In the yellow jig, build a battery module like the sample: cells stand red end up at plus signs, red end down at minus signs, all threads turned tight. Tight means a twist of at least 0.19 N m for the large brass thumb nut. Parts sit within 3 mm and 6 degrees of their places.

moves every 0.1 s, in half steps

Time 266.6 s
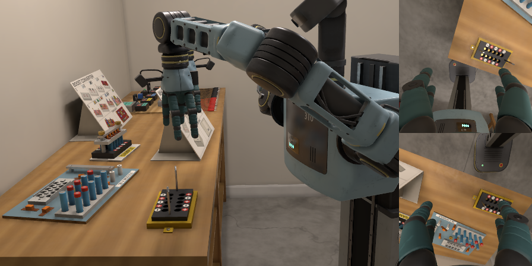C516 R486567563500600500526500404111t519434631i519566631m481566631r481434631e546528609 L484563485500600500474500597112t519566631i519434631m481434631r481566631e532523427

R502498498 L502498498
R502492498 L502494498
R502478498e498480500 L504480498e500482502
R504460498e500462500 L504462498e500464502
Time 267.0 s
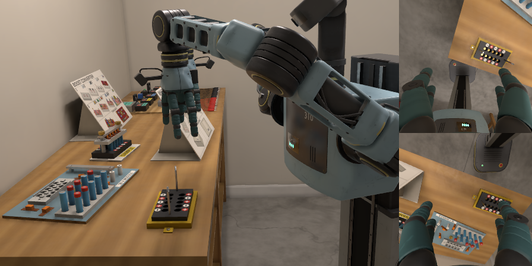C516 R486566563500600500526500404111t519434631i519566631m481566631r481434631e546527608 L484561485500600500474500597112t519566631i519434631m481434631r481566631e532522427

R504446498e500448500 L504446498e500448502
R504442498e500444500 L504440498e500444502
R502448498e498446502 L502448498e498446500
R502464498e498462502 L502464498e498462500
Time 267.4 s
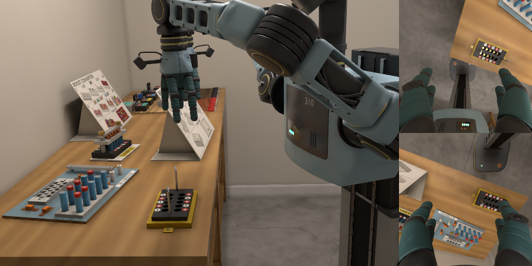C516 R486557563500600500526500404111t519434631i519566631m481566631r481434631e546519608 L485552485500600500474500597112t519566631i519434631m481434631r481566631e532514427

hold
hold
hold
hold
L518498486
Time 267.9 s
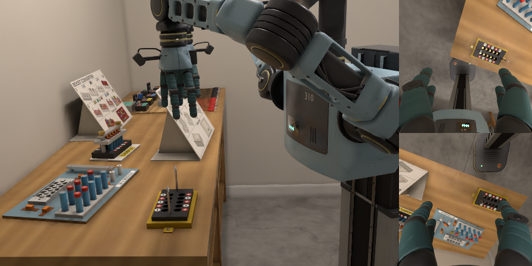C516 R486556563500600500526500404111t519434631i519566631m481566631r481434631e546516609 L484551485500600500474500597112t519566631i519434631m481434631r481566631e532511427

L533498473
L553498455
L569498441
L580500430
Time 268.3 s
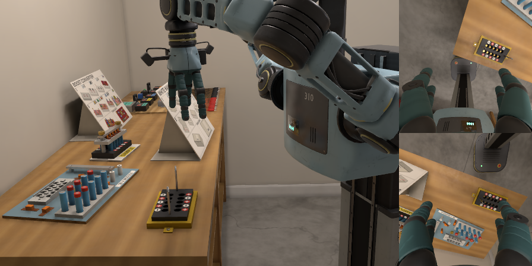C516 R486556563500600500526500404111t519434631i519566631m481566631r481434631e546516609 L491551479500600500474500597112t519566631i519434631m481434631r481566631e536510418

L588500425
L593498423
L593498421e566504412
L591500423e567508419
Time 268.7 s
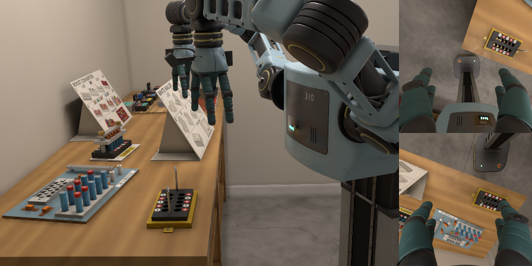C516 R486556563500600500526500404111t519434631i519566631m481566631r481434631e546516609 L504551468499600500474499597112t519566631i519434631m481434631r481566631e545510404

L584500426e566512427
L575500438
L560498450
L540498468
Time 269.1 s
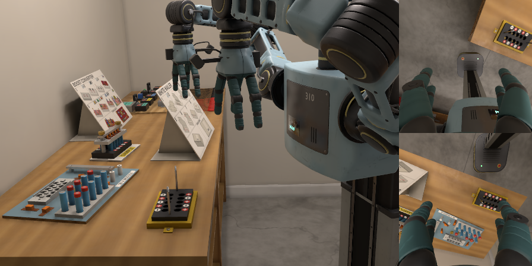C516 R486556563500600500526500404111t519434631i519566631m481566631r481434631e546516609 L516551457499600500474499597112t519566631i519434631m481434631r481566631e555512393

hold
L509500493
hold
L504500498
hold
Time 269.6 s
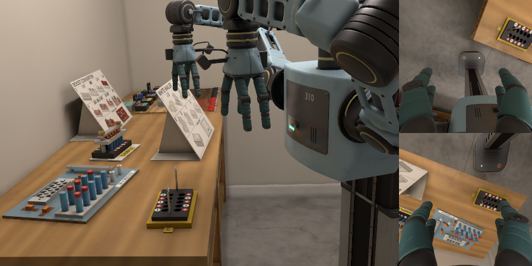C516 R486556563500600500526500404111t519434631i519566631m481566631r481434631e546516609 L518551455500600500474500597112t519566631i519434631m481434631r481566631e556513391

B501499499
B503497496
B505496495
R500500502
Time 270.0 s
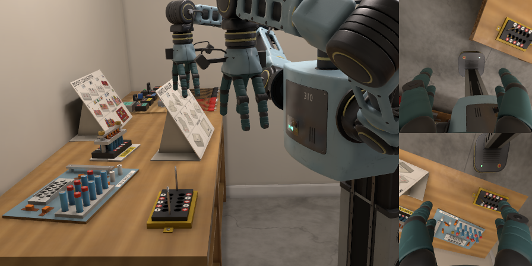C516 R486556564500600500525500403111t519434631i519566631m481566631r481434631e545516610 L517551456500600500475500597112t519566631i519434631m481434631r481566631e554513392

hold
hold
hold
hold
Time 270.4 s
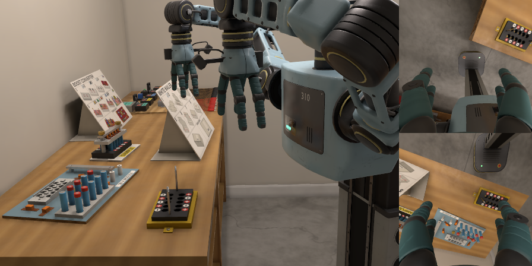C516 R486556564500600500525500403111t519434631i519566631m481566631r481434631e545516610 L517551456500600500475500597112t519566631i519434631m481434631r481566631e554513392

hold
hold
hold
hold
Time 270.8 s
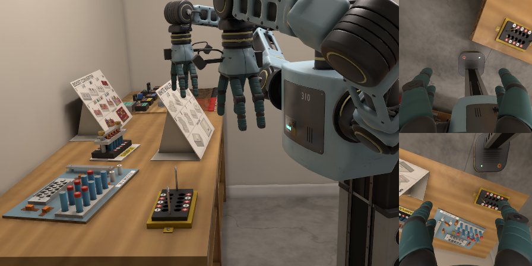C516 R485556564500600500525500403111t519434631i519566631m481566631r481434631e545516610 L516551457500600500475500597112t519566631i519434631m481434631r481566631e554513392

hold
hold
R499502508500496500500
R495510524498490502500e505518513
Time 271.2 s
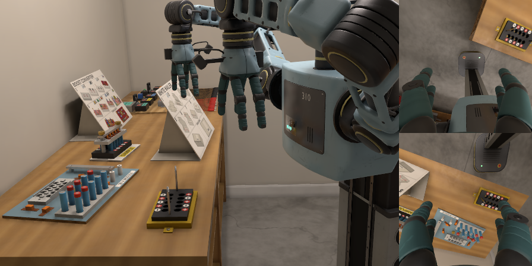C516 R485556565500600500526500403111t519434631i519566631m481566631r481434631e545516610 L517551456500600500475500597112t519566631i519434631m481434631r481566631e554513392

R491522545496480504500e510538523
R487538563493466505500e513558534
R482556573491452505500e508578539
R477576570492436503500e500594542
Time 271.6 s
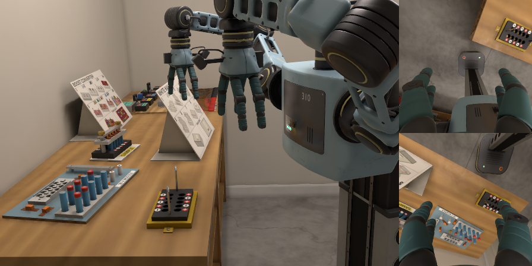C516 R483561573499600496540497408111t519434631i519566631m481566631r481434631e547524615 L517551456500600500475500597112t519566631i519434631m481434631r481566631e554513392

R472592557496422504500e484602537
R466602537500410504500e469606529
R464602514504402504500e454600517
R462592494508400505500e445588508
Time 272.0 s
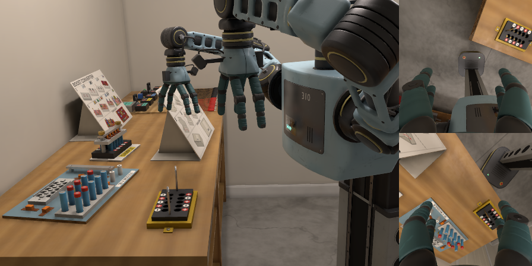C516 R478576581500600492576495435111t519434631i519566631m481566631r481434631e544540620 L516551457500600500475500597112t519566631i519434631m481434631r481566631e554513392

R464578480512404503500e436568497
R467560474514416503500e442550494
R474544475512434503500e452532493
R484526482508456503500e468520495
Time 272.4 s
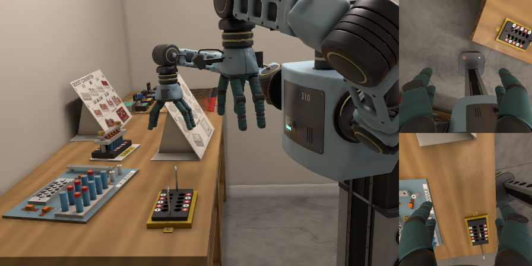C516 R472587578501600498597499478111t519434631i519566631m481566631r481434631e535550619 L516551457500600500475500597112t519566631i519434631m481434631r481566631e554513392

Re484512496
hold
hold
hold
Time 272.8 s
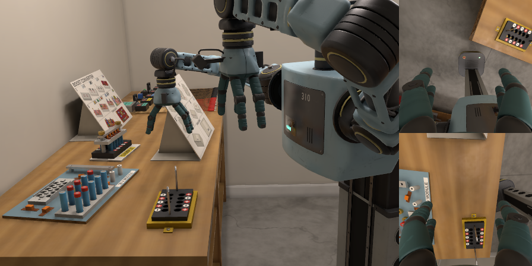C516 R471589577500600500599500488111t519434631i519566631m481566631r481434631e533551619 L517551457500600500475500597112t519566631i519434631m481434631r481566631e554513392

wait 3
R504498496
hold
hold
R504498498
hold
hold
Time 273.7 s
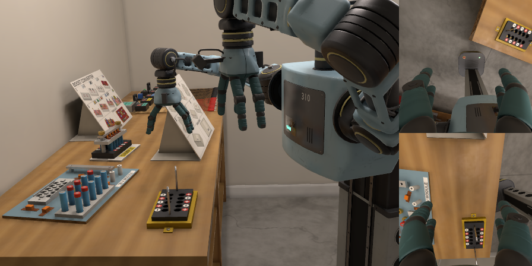C516 R471589577500600500599500488111t519434631i519566631m481566631r481434631e533551619 L516551457500600500475500597112t519566631i519434631m481434631r481566631e554513392

R496502500502490500500t500507500i500493500m500493500r500507500
R486510503502478500500t500512500i500488500m500488500r500512500
R476518503502464500500t500511500i500489500m500489500r500511500
R467524505500454500500t500511500i500489500m500489500r500511500
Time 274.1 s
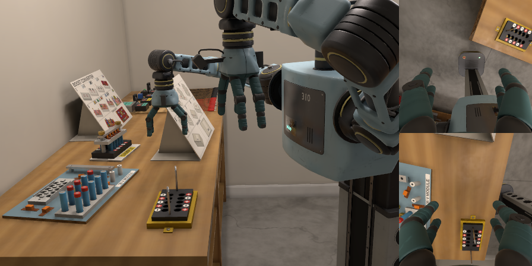C516 R468591577500600500600500500092t519446631i519555632m481555632r481445632e531552618 L517551457500600500475500597112t519566631i519434631m481434631r481566631e554513392

R461528508500446500500t500511500i500489500m500489500r500511500
R457532509500442502500t500511500i500489500m500489500r500511500
R455532511500438502500t500511500i500489500m500490500r500510500
R453534511500438502500t500511500i500490500m500490500r500510500
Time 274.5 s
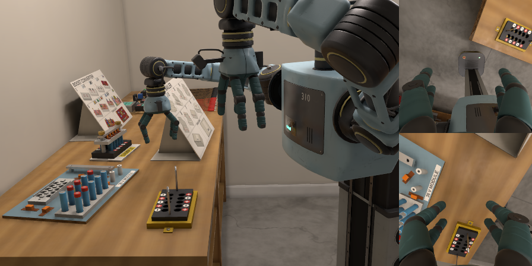C516 R461596579501600500595499532066t519460631i519542632m481543632r481457632e527554617 L516551457500600500475500597112t519566631i519434631m481434631r481566631e554513392

R453534511502438502500t500511500i500489500m500489500r500511500
R450534513502436502500t500512500i500489500m500489500r500511500
R450534513502436502500t500512499i500489499m500489499r500511499
R450534515500436500500t500506499i500489499m500489499r500511499
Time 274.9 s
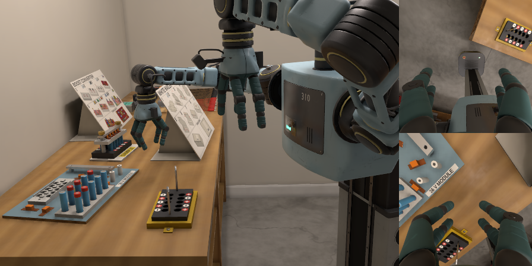C516 R453602581500600500578500562040t519474631i519530631m481530631r481470631e522557614 L516551457500600500475500597112t519566631i519434631m481434631r481566631e554513392

R450534515500436502500t500504500i500494500m500494500r500506500e468512482
R450534515500436502500i500495500m500495500r500505500
R450534517502436502500t500504499i500495499m500495499r500505499
R450534517502438502500t500510497i500486496m500485496r500515496
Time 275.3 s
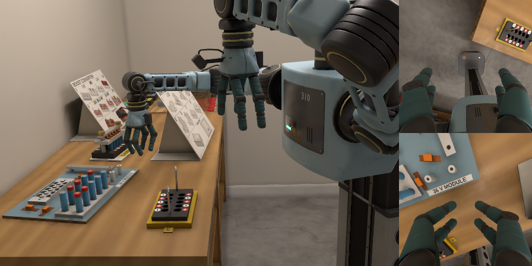C516 R445608584501600500552500586029t519478631i519523631m481523631r481477631e517559611 L516551457500600500475500597112t519566631i519434631m481434631r481566631e554513392

R448532517502438502500t500499500i500499500m500499500r500501500
R446532516500438502500t500497501
R448532517500438502500i500506502
R450530517500442502500
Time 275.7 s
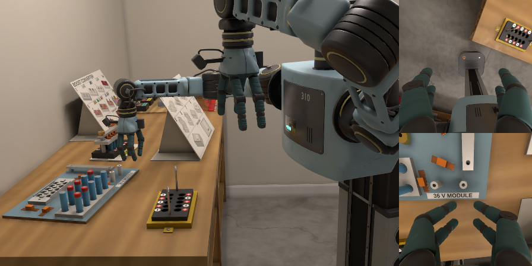C516 R436613587501600500520500598029t519477631i519522631m481522631r481478631e511562607 L516551457500600500475500597112t519566631i519434631m481434631r481566631e554513392

R456524513502450502500
R465520510502460502500
R479512506
hold
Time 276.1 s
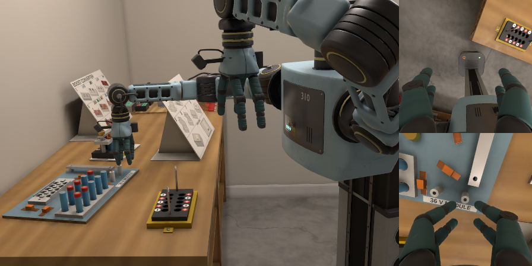C516 R430617589500600500499500600030t519477631i519523631m481523631r481477631e506563603 L516551457500600500475500597112t519566631i519434631m481434631r481566631e554513392

hold
R502498500500498500500
hold
hold
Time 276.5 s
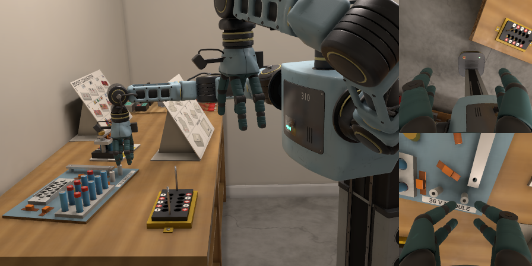C516 R430617589500600500498500600030t519477631i519523631m481523631r481477631e506564602 L516551457500600500475500597112t519566631i519434631m481434631r481566631e554513392

hold
R500518496t500511500i500489500m500489500r500511500
R499536494t500503500i500495499m500496499r500504499
R499536494t500503500i500496500m500497500r500503500
R500524496t500505500i500495500m500495500r500505500
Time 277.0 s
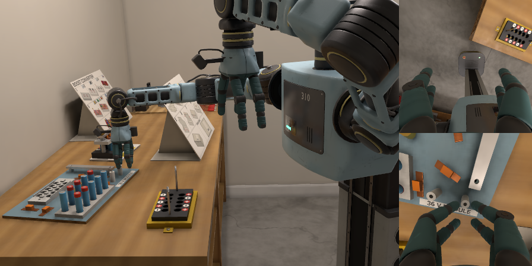C516 R430621589501600500498500600019t519482631i519517631m481518631r481482631e505565601 L517551457500600500475500597112t519566631i519434631m481434631r481566631e554513392

Rt500505500m500496500r500504500
Rt500505500i500495500m500496500r500504500
Rt500502499i500496499m500497499r500503499
R502496498t500506498i500490496m500492497r500508497
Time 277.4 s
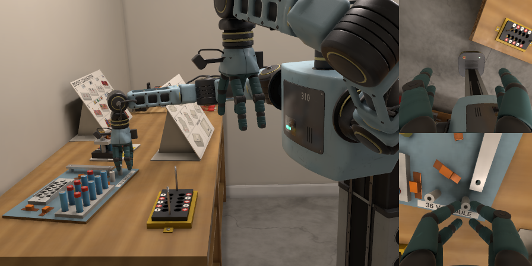C516 R429622589500600500498500600012t519486631i519515632m481514631r481486631e505565601 L517551457500600500475500597112t519566631i519434631m481434631r481566631e554513392

R502490498t500509496i500485493m500487494r500513494
R502482498t500510496i500484493m500488495r500512495
R502470498t500511496i500484493m500491496r500509496
R506460497
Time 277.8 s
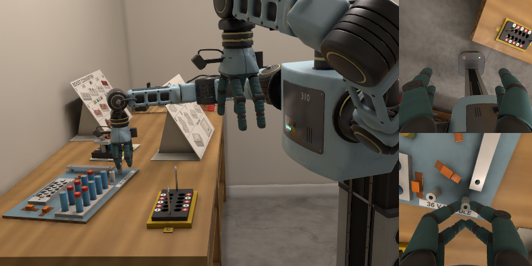C516 R429620589500600500498500600009t519487631i519513631m481506628r481494628e505565601 L516551457500600500475500597112t519566631i519434631m481434631r481566631e554513392

R520444482
R540430462
R563416436
R583408418
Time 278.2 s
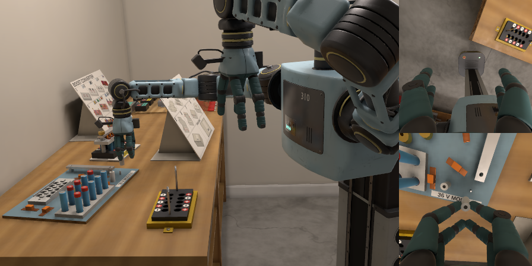C516 R434611584500600500498500600009t519487631i519513631m481506628r481494628e508562604 L516551457500600500475500597112t519566631i519434631m481434631r481566631e554513392

R601412402
R612422393
R616436388
R619448386
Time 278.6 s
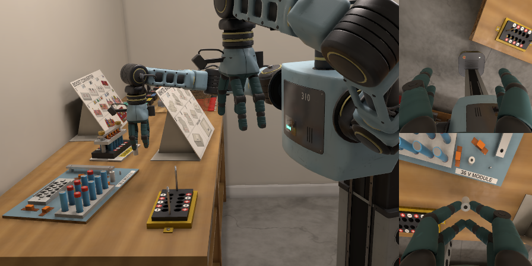C516 R450598568499600501498499600009t519487631i519513631m481506628r481494628e513559609 L517551457500600500475500597112t519566631i519434631m481434631r481566631e554513392

R619460384
R619470386e489490493
R614488391
R605506399
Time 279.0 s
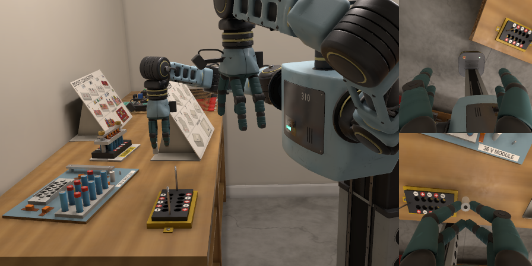C516 R468592550499600501498499600009t519487631i519513631m481506628r481494628e512557609 L517551457500600500475500597112t519566631i519434631m481434631r481566631e554513392

R590520413
R572528431
R547524457
R527514477
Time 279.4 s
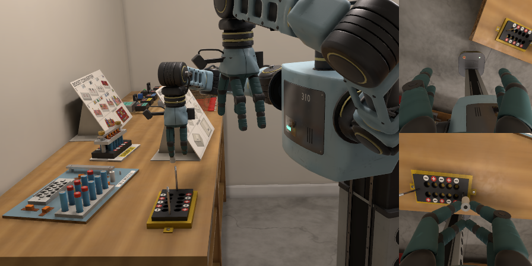C516 R480596538500600501498499600009t519488631i519513631m481506628r481494628e509559606 L516551456500600500475500597112t519566631i519434631m481434631r481566631e554513392

hold
hold
hold
hold
R500502500
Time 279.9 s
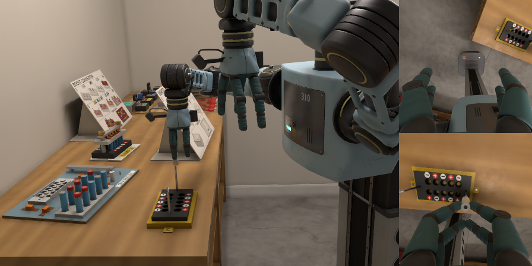C516 R481597537500600500498500600009t519488631i519513631m481506628r481494628e509559606 L517551456500600500475500597112t519566631i519434631m481434631r481566631e554513392

R500504502
R500506502
R502508502
R502512500
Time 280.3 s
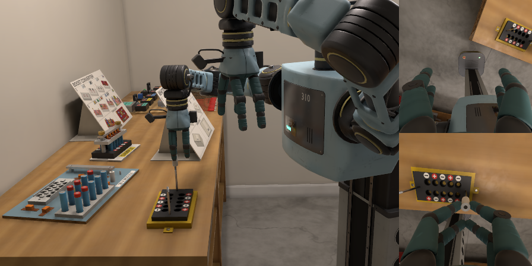C516 R481598537500600500498500600009t519488631i519513631m481506628r481494628e509559606 L517551456500600500475500597112t519566631i519434631m481434631r481566631e554513392

R502520500
R502538500
R502558500
R502576500
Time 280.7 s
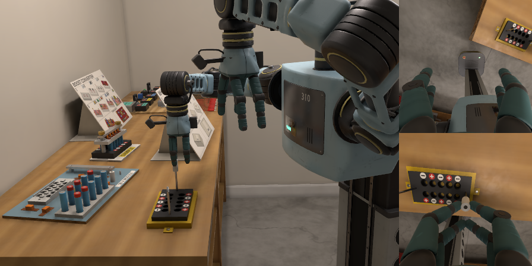C516 R481603537501600500498500600009t519487631i519513631m481506628r481494628e510561607 L517551456500600500475500597112t519566631i519434631m481434631r481566631e554513392

R502584500500500502500
R502576500
R504560500
R504538500
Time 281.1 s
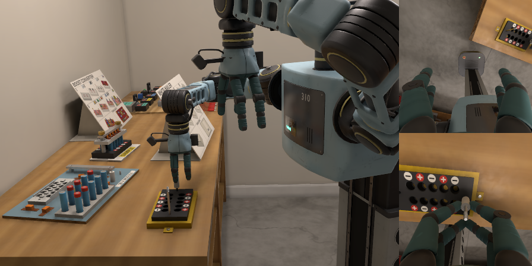C516 R480616537500600500498500600009t519488631i519513631m481506628r481494628e511564607 L516551457500600500475500597112t519566631i519434631m481434631r481566631e554513392

hold
hold
hold
hold
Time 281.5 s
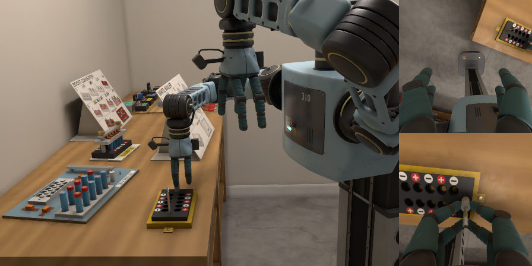C516 R481618538499600500498500600009t519488631i519513631m481506628r481494628e512564607 L517551456500600500475500597112t519566631i519434631m481434631r481566631e554513392

R502500498t500508497i500488495m500494498r500506498
R502498498t500503499i500496498m500498499r500502499
Rt500499500i500501500m500501500r500499500
R502494498t500497500i500503500m500503500r500497500
R502476500t500495500i500504500m500505500r500495500
R502452500t500489500i500510500m500512502r500488502
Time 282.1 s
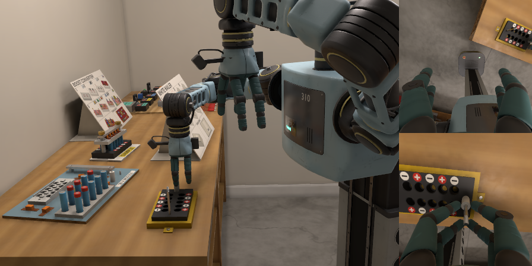C516 R481616537500600500498500600018t519483631i519517631m481510628r481490628e512564607 L516551456500600500475500597112t519566631i519434631m481434631r481566631e554513392

R502418500t500492500i500507500m500512502r500488502
R500398502m500511502r500489502
R485410510
R463438524500498500500m500504501r500496501
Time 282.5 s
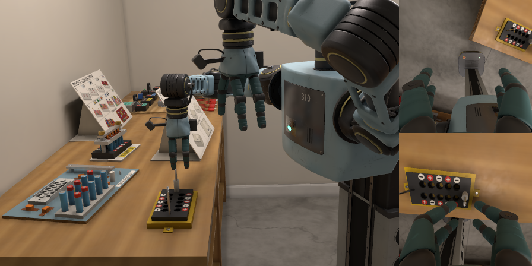C516 R479602538499600500498500600030t519477631i519523631m481522630r481478630e511561607 L517551456500600500475500597112t519566631i519434631m481434631r481566631e554513392

R437466544500496500500
R415484559
R400500570500494500500
R389512577502494500500
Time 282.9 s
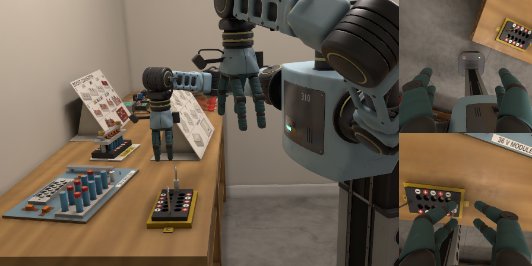C516 R466600547500600499495501600030t519477631i519523631m481523631r481477631e511560607 L517551457500600500475500597112t519566631i519434631m481434631r481566631e554513392

R385522580502494500500
R381530582502494502500
R381536582502494502500
R381544582502492502500
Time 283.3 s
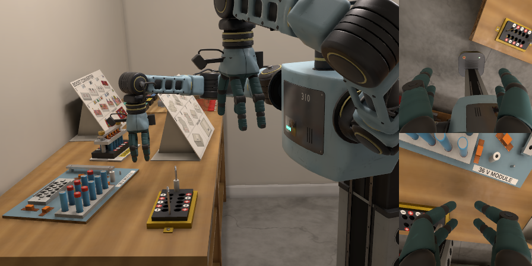C516 R447604560501600500492501600030t519477631i519523631m481523631r481477631e508561605 L516551457500600500475500597112t519566631i519434631m481434631r481566631e554513392

R387550579
R396556573502494504500
R413556561502494504500
R432552549
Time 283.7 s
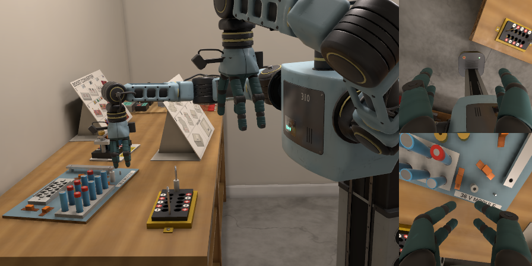C516 R430613571501600499489501599030t519477631i519523631m481523631r481477631e502564599 L516551457500600500475500597112t519566631i519434631m481434631r481566631e554513392

R458536532
hold
hold
hold
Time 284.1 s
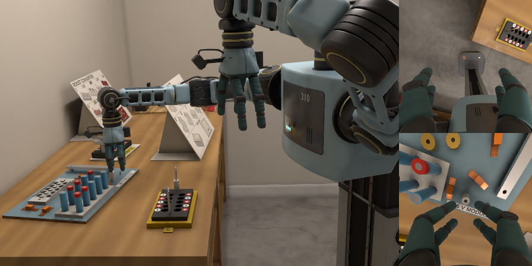C516 R426617575500600500488500599030t519477631i519523631m481523631r481477631e500565596 L517551457500600500475500597112t519566631i519434631m481434631r481566631e554513392

hold
hold
R500520500t500511500i500489500m500489500r500511500
R500538500t500502499i500496499m500496499r500504499
R500538500t500503500i500497500m500497500r500503500
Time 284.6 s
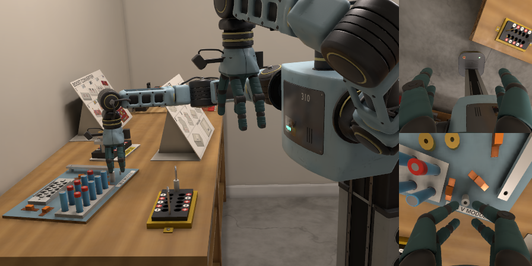C516 R426619575500600500488500599019t519482631i519518631m481517631r481483631e500566595 L517551457500600500475500597112t519566631i519434631m481434631r481566631e554513392

R502524498t500504500i500495500m500496500r500504500
Rt500503501i500496501m500497501r500503501
Rt500504500i500496500m500496500r500504500
Ri500498499
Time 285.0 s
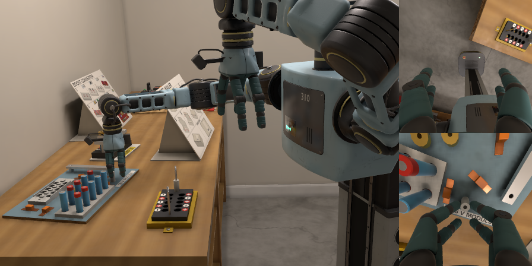C516 R426622575500600500488500599014t519485631i519515631m481515631r481485631e500567595 L516551457500600500475500597112t519566631i519434631m481434631r481566631e554513392

Rt500506498i500491497m500492497r500508497
R502492498t500509496i500485494m500486494r500514494
R502484498t500510496i500484493m500486494r500514494
R502470498t500510496
